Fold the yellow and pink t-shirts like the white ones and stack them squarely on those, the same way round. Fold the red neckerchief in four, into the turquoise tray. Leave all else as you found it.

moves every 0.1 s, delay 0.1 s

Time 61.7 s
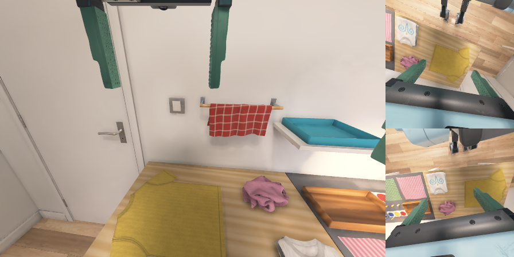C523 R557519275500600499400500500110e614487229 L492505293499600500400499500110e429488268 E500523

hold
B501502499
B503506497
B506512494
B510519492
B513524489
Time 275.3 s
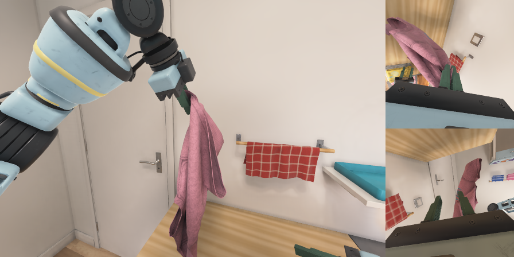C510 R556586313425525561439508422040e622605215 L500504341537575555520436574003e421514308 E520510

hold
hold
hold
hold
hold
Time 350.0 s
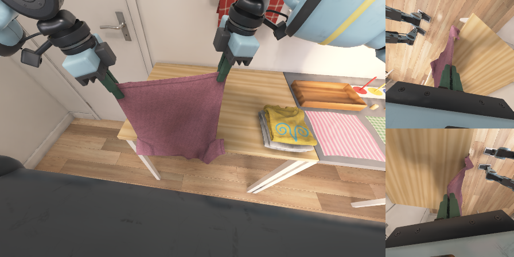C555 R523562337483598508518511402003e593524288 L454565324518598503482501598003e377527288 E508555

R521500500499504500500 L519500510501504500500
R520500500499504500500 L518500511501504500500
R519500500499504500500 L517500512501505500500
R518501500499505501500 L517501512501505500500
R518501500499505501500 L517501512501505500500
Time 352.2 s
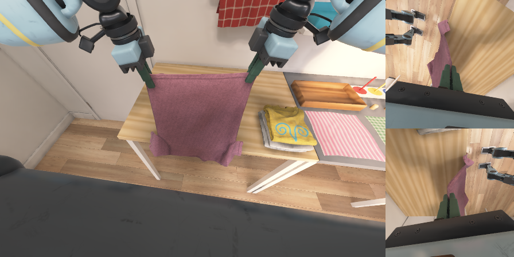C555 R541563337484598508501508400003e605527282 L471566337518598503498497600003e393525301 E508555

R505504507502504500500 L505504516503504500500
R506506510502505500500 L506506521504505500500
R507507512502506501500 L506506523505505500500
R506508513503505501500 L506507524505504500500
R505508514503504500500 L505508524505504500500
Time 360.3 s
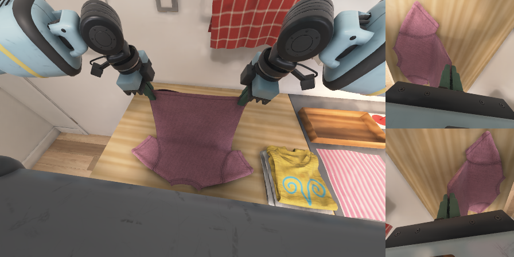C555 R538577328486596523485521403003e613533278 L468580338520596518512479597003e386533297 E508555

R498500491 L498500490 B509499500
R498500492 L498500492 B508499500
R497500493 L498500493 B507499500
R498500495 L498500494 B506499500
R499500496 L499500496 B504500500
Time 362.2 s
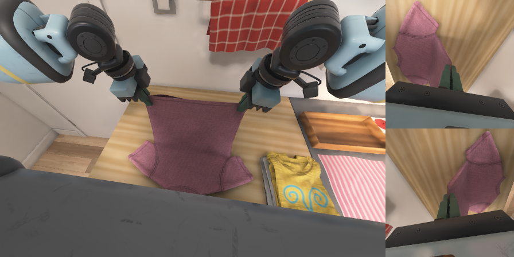C555 R536577322486596523484521403003e614533277 L467580332520596518512480597003e383533295 E508555

R501505505499500500500 L501505506499500500500
R501510511498500500500 L501511511498500500500
R502515516497500501500 L502515515497501501500
R502519519496500501500 L502519519497501501500
R503521521496500500500 L503521521497500500500
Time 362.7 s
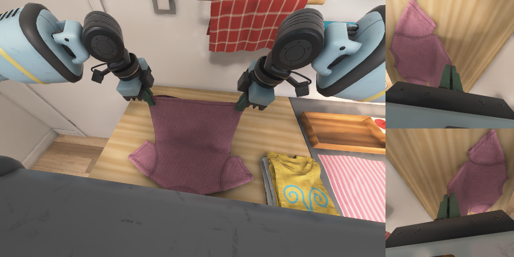C555 R537582327485597519485517403003e612535279 L467585337519597514513483598003e385535297 E508555

R502523522497500500500 L502523522497500500500
R502522522497500501500 L502522522497500500500
R503523521497500501500 L503522521497500501500
R503523521498500500500 L503522520497501501500
R503523520498500500500 L503523520e514507508
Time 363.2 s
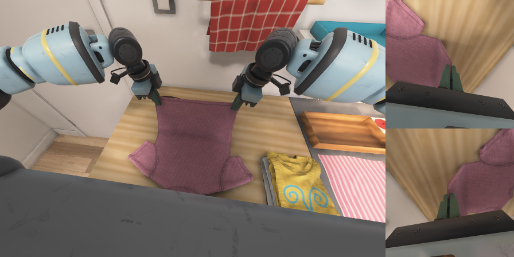C555 R538594339484598513485510402003e607542283 L469597349518598508513490599003e392541302 E508555

R503523520498500500500 L502523520499500500500
R502524520 L502522520498500500500
R503525520499500500500e487509507 L502523520
R503524520498500501500 L503522520499500500500
R503524519 L502522518499500501500
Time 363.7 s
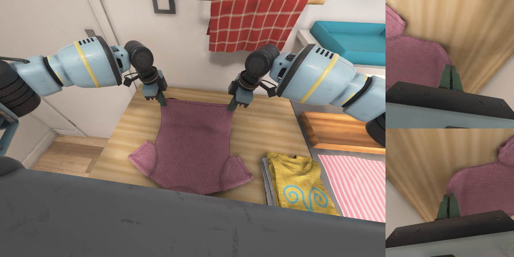C555 R540608351484598508485506401003e599549287 L471610361518598504513494599003e403547307 E508555

R502525518499500500500 L502522518499500501500
R502525518 L502523517499500500500
R502526517499500500500 L502523516499500500500
R502526516 L502522515
R502524514 L502520514
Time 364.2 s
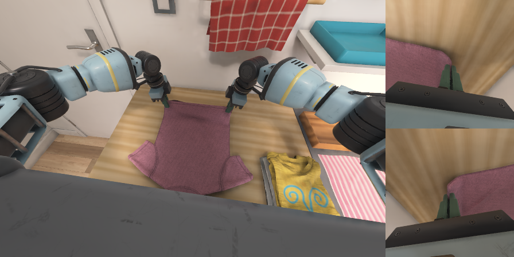C555 R541622360483598506486504401003e588557290 L472623370518598501514496599003e413554310 E508555

R502521512500501500500 L502517512500500500500
R501514508 L501512508
R500509504 L501507505
R500504502500500500500 L500503503
hold
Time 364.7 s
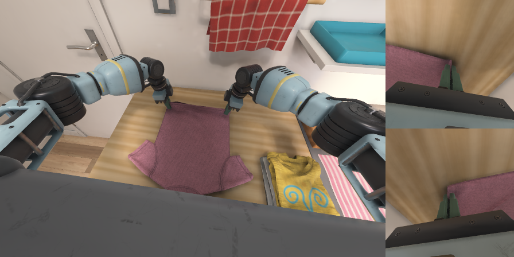C555 R542630364483598506485504401003e582560291 L473628374518598501513496599003e419558311 E508555

hold
hold
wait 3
R500500500500500500510 L500500500500501500510
R500500501500500500505 L500500501500501500505
R501500503501500500513 L500500502501500500517
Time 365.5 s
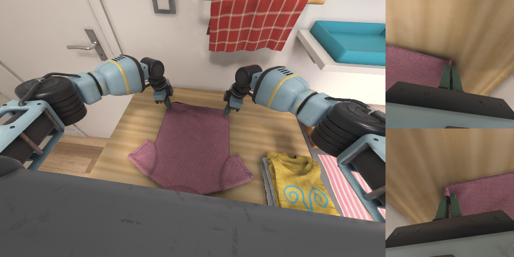C555 R542629364483598506485504401010e582560291 L473629374518598502514496599006e419558311 E508555

R501500505503500500500 L501500505503499500500e500496501
R501500508505500499519 L501500508505499499514
R502500513508501498500 L502499515508500498500
R503498517512502498503e506496499 L502499521512499498503
R504498518514501498500e510496498 L502498522514499498500
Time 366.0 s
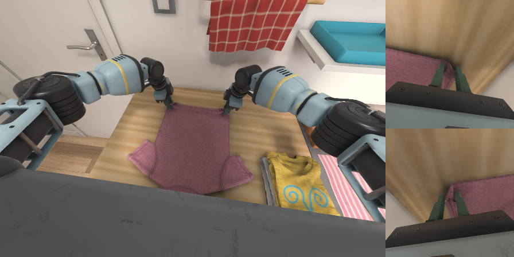C555 R543629368485598516485514402030e582560291 L473628379520597511513486598029e419557311 E508555

R504495515514501499504 L501495518513499498504
R505489507511499499500 L497489510510497498500
R505480502508496498500 L494479502507495498500
R506476499505494497500 L492475496503493498500
R506477498503492496500 L493475493500492497500
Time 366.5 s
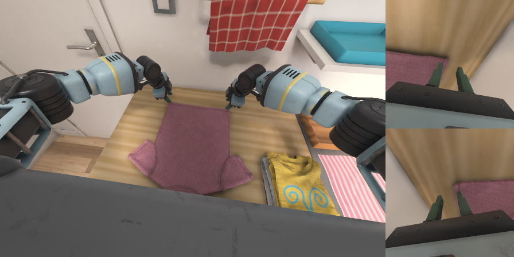C555 R546622373488593536490534407034e592556289 L472621384521593531505468595033e411554310 E508555

R507479498502491496500 L494477491499491497500
R506482497501490496500 L494480488498491497500e485486496
R505485494500489495500 L494481486497491498500
R504486492500488495500 L494482483496491498500
R504489490499488495500 L495485480495490498500
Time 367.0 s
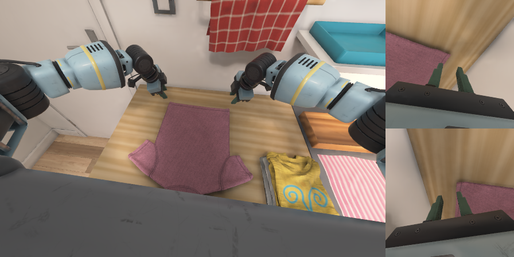C555 R549613371488593535511536407034e597551288 L468610378520593531487472595033e402547307 E508555

R504489489498487494500 L495486478495490498500
R503492490498487494500 L496488478494490499500
R502495491497488495500 L496491480494491500500
R502498493497492497500e501494500 L498494485495494500500
R501499496498495498500 L499497491497497500500
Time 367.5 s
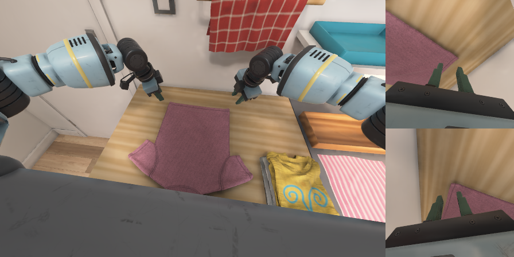C555 R550609366490595528533530411034e599548287 L466604367517595525471481594033e397544305 E508555

L500499495498498500500
R500500499
hold
hold
R500500500500499500500 L502500497500499500500
R500501500500498499500 L505500493499497500500
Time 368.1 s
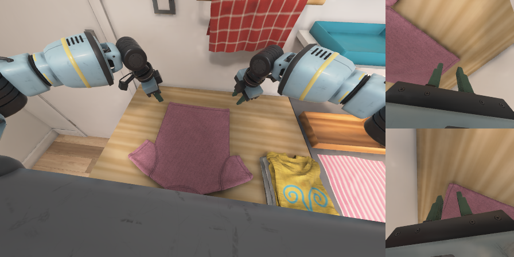C555 R550609365490596527536529411034e599547287 L466604366517596524469482593033e396544304 E508555

R499502500500496498500 L510499486498494500500
R499502500500494498500 L516498480497491501500e507494504
R499502500500492497500 L520498475496488502500e511493506
R499503500500491496500 L523498472495486502500e514495507
R498503501500491496500 L525499471495486501500e517497508
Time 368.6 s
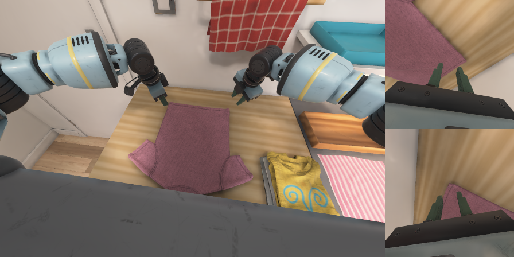C555 R550610365491596526546527416034e597547288 L473603356511597521454486588033e401542307 E508555

R498503501499491496497 L526499471496487501500e518497508
R498504500499490496500 L527500471496487501500
R498504500500490496500 L528499471496487501500
R498504500500490496500 L529499471496487501500
R498504500499490497500 L529500471496487501500
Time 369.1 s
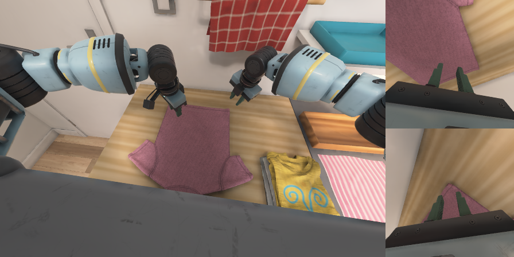C555 R549611365494597524561523424031e595547289 L486603341505599516436491576033e409541310 E508555

R498504500499490497500 L529500472496487500500
R498504500499490496500 L531500472497487500500e528499506
R497504501499490496500 L532500472497488499500e529498505
R497504500499490496500 L533501472497488499500
R498505500499490496500 L535503472496488499500
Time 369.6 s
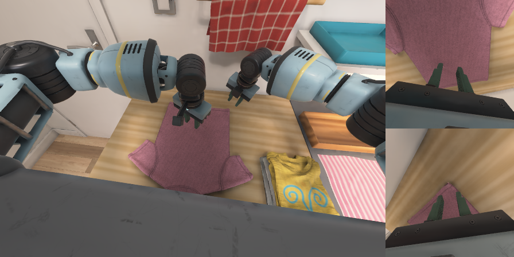C555 R548614366496598521577516438031e591548291 L504603325501599510418495558033e428541314 E508555

R497505500499489497497 L537504471496488499500
R497505500499489497500 L539505471496488500500
R498505500499489496500 L541507471496488500500e542506498
R498506500499489496500 L541509472496489500500e542506495
R497507500499488497500 L539510474497490500500e540508493
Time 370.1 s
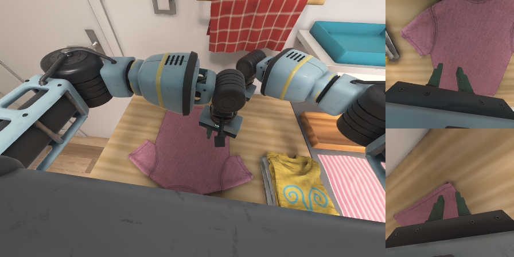C555 R546616365499598518589509455028e587549292 L525605308500600503407499538033e450545313 E508555

R496506500499488497500 L537511476498490499500e538509491
R496509499498489497500 L535515476498490499500
R497509500499490497500 L532518479499491500500
R497512500499490497500 L528523482500493500500
R497513500499491497500 L523527485500494500500
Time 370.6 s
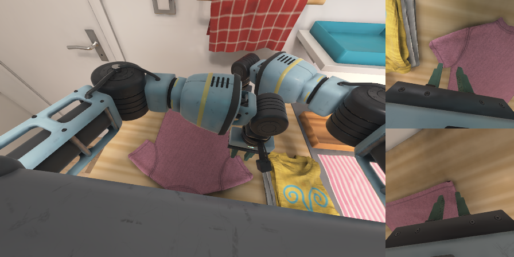C555 R545621365501599515597503475028e583552293 L544613296499600500402499521033e469552307 E508555

R497513500499492498500 L518528489500495499500
R498510500499494499500 L512523493500497499500
R499506500499497499500 L507515496
L504507498501499500500
R500501500500499500500
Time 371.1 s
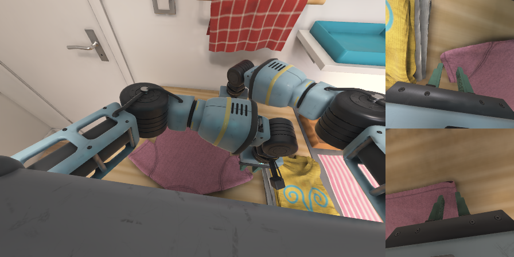C555 R543626365502599514599500485028e580554293 L551625291500600500401500515033e475558303 E508555

R500500500 L500500500500500500500
hold
hold
R500502500 L499501500
R500504500 L500504500
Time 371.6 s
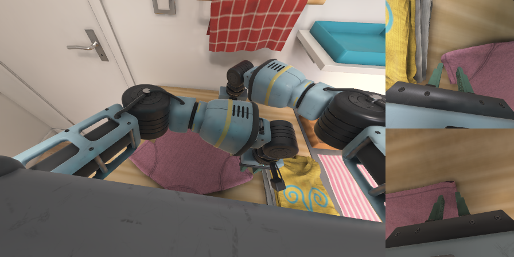C555 R543626365502599514599500486028e580554293 L551625291500600500401500514033e475558303 E508555

R500509501e496501501 L500509499e501501499
R501512501 L500513498
R501513502 L500514498
R501513501 L500514498
R500510501 L500510498
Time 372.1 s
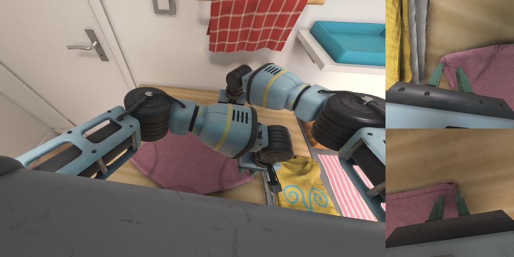C555 R544632366502599514599500486028e578557293 L551631290500600500401500514033e476561302 E508555

R500506501 L500506498
L500503499500500500497
hold
hold
hold
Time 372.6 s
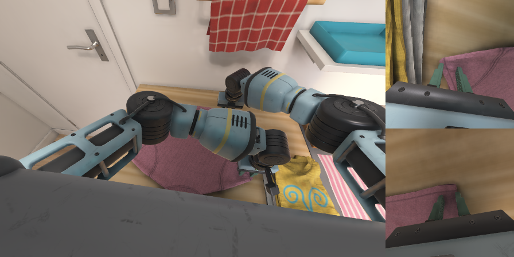C555 R544634366502599514599500486028e577558293 L551633290500600500401500514030e476562302 E508555

hold
R500503500
R500504500 L500502500500500500503
R500504500
hold
L500502500500500500497
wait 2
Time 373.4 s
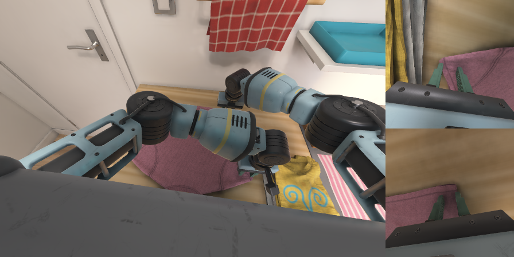C555 R544634366502599514599500486028e577558293 L551633290500600500401500514030e476562302 E508555

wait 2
R500504500500500500497 L499502501500500500497
R499503500500500500493 L498502501500500500493
R499503500
R499503500500500500497 L498503501500500501496
R498503500 L497503501
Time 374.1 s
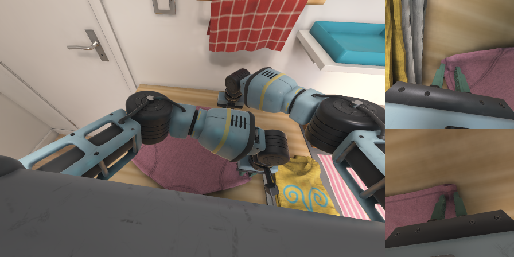C555 R543634366502599514599500486018e577558293 L551633290501600500401501514020e476562302 E508555

R498503501500500500496 L497502501500500500496
R498503501 L496502501
R498503500500500500496 L497503501500500501496
L497503501
R498503500499500500497 L497502501500500500497
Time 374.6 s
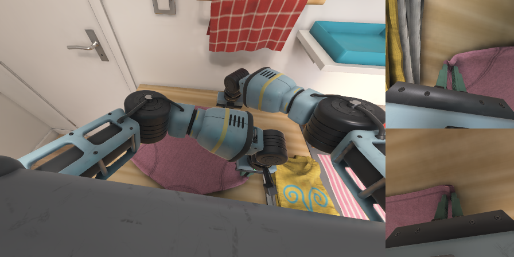C555 R542634367502599514599500486010e576558294 L550633290500600500401500514012e475562302 E508555

hold
R498503500500500500497 L497503501499500501497
R498503500
R498503500 L498503500
L497503500500500500500
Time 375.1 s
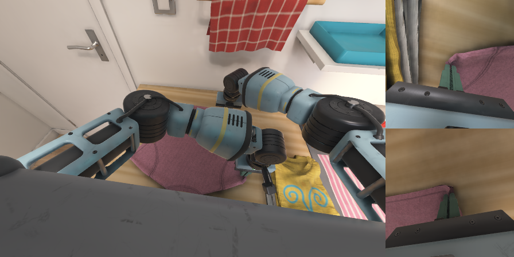C555 R542634367502599514599500486002e575558294 L549633290500600500401500514003e474562303 E508555

R497503500
L497503501
hold
hold
hold
